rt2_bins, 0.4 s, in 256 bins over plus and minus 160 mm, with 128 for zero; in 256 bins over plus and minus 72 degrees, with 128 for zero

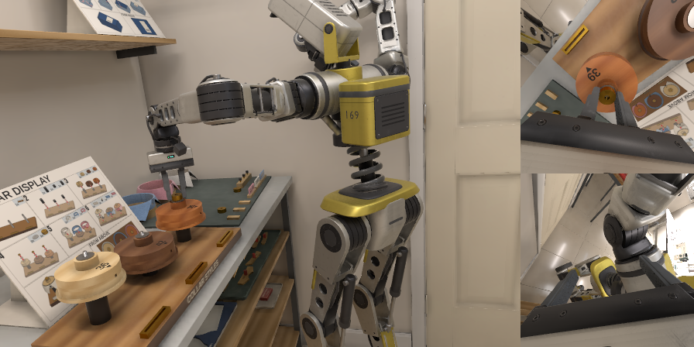R 175 -160 393, -72 -24 -65, -69 19 70, 110. L 191 493 160, 0 0 -100, 27 96 0, 28. Base. Camera -804 872 467, 81 -53 -26, -57 -82 -11

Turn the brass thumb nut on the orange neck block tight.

0 128 128 128 128 128 128 0 128 128 128 128 128 43 255 128 128 128
